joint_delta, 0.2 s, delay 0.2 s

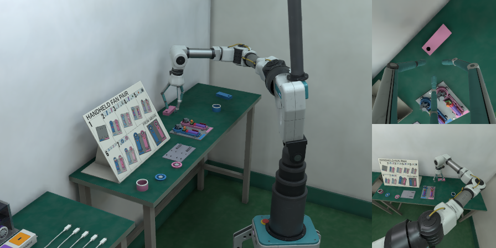R joints 75 78 -61 92 -100 90 23, 540 -486 57, 11 -7 -99, -98 18 -12, 49, tips 0 -31 199, 27 16 199, -27 16 200. Torso joints 243. Base. Camera 551 1823 1097, -3 -90 -44, -100 3 0

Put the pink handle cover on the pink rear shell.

R477540504421492427247501t500500500i500500500m500500500 B500500500
